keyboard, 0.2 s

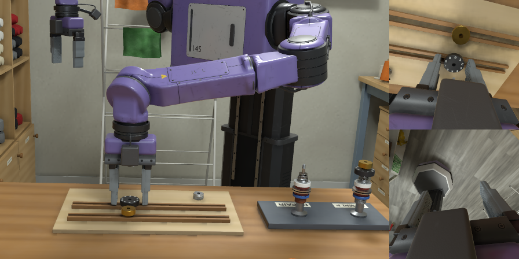R -349 202 1490, 0 100 0, -74 0 68, 94. L -106 389 962, 0 100 0, -100 0 -8, 48. Base. Camera 420, 1 25 97, 100 -5 0

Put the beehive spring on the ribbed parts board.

L> d1 r8
